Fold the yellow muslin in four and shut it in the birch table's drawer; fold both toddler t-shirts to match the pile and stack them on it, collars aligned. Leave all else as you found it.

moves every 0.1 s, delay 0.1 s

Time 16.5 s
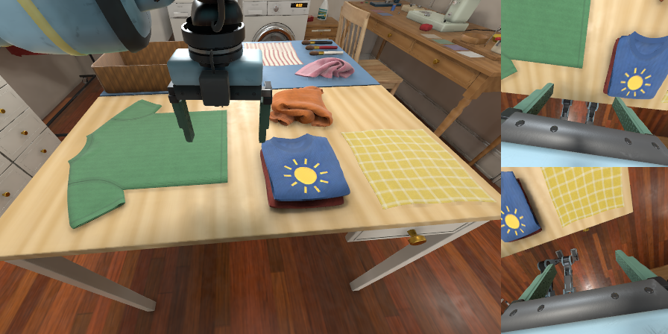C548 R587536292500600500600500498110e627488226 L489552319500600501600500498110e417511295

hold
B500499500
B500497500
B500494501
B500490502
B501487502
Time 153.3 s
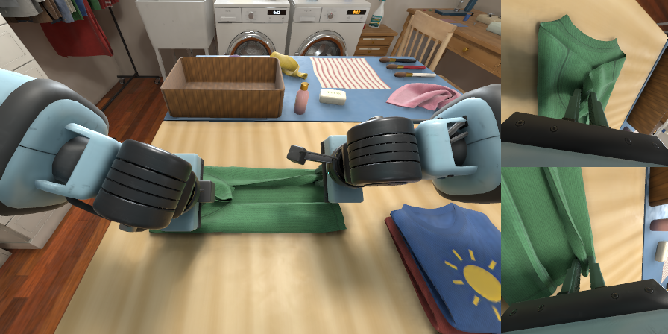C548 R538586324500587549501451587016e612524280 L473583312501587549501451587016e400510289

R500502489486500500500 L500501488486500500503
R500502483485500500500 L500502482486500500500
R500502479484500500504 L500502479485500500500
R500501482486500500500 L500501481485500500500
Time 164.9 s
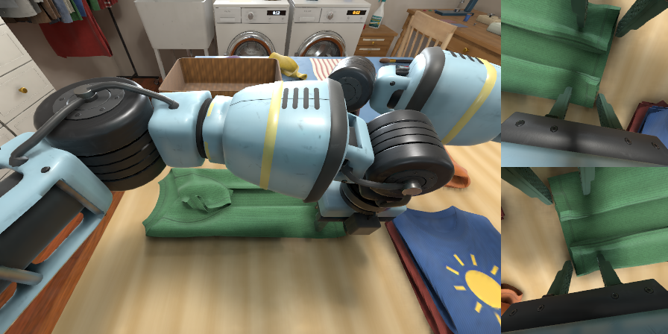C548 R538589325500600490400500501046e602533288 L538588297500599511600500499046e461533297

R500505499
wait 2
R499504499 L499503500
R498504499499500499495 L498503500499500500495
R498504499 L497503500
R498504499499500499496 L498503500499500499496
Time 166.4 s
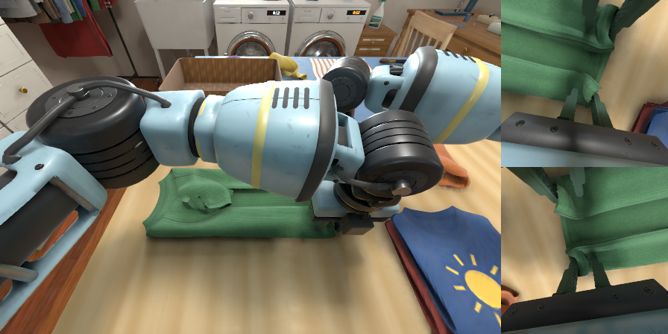C548 R536589325500600490400500501025e601532289 L536588297500599511600500499024e459533298

R497504500499500500500 L497503500
R498504500499500499496 L498503500499500499495
R498504500 L497503501
R498504500500500500496 L497503501500500500495
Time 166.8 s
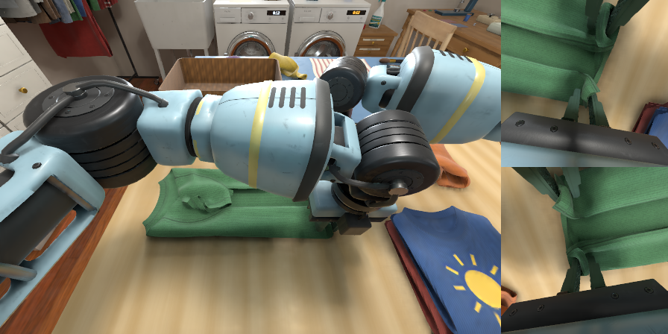C548 R535589325499599490400500501016e600532289 L535588297500599510600500499016e458533298

R498504499
R498504500499500500497 L498503500500500500496
R497504500 L497503500
R498504500500499499497 L497503501499500500497
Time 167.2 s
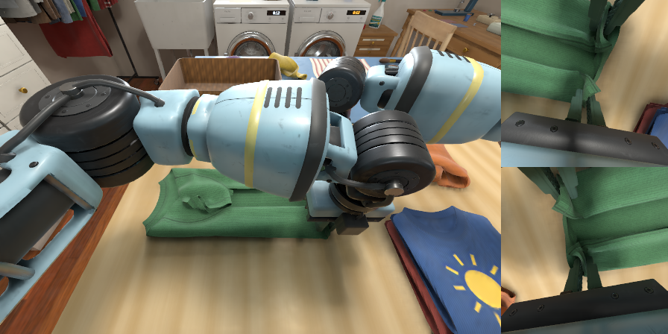C548 R534589325499599490400499502009e599532290 L534588297500599511600500499009e457533299

R498504499 L497503501
R498504499
R498504500499500500500 L498504500
hold
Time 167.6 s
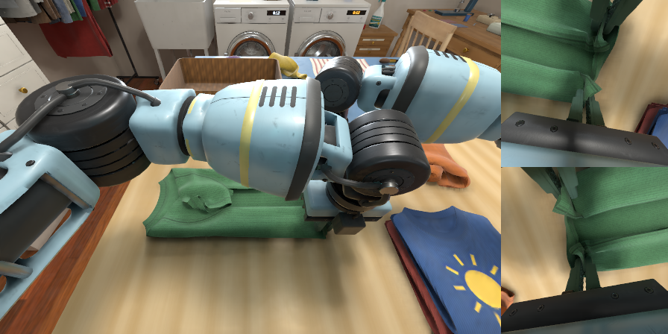C548 R533589325500600490400500501006e599532290 L533588297500599511600500499008e456533299

R499504500499500500490
hold
R500505499
hold
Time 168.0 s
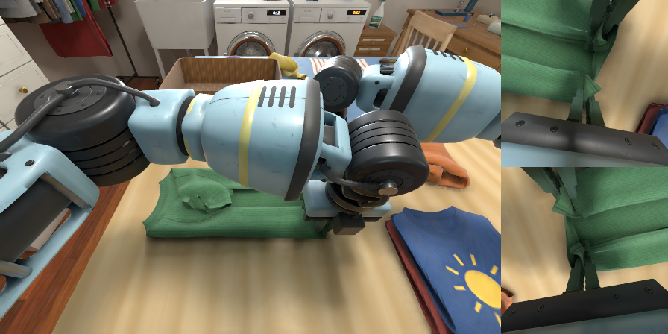C548 R533589325500599490400500501005e598532290 L533588297500599511600500499008e456533299

hold
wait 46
R500499500 L499499501
R499494500 L499493501
R499488500 L499488500
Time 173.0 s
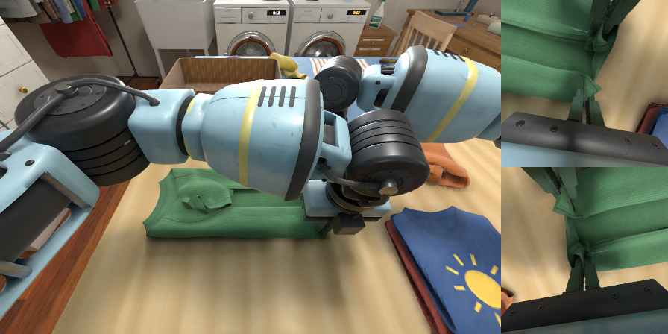C548 R533588325499599490400500501005e598532290 L533588297500599511600500499007e456532299

R499483500 L499484500
R499480500 L498482500
R499479500e499488499 L498481501
R499479500e498485499 L499479500
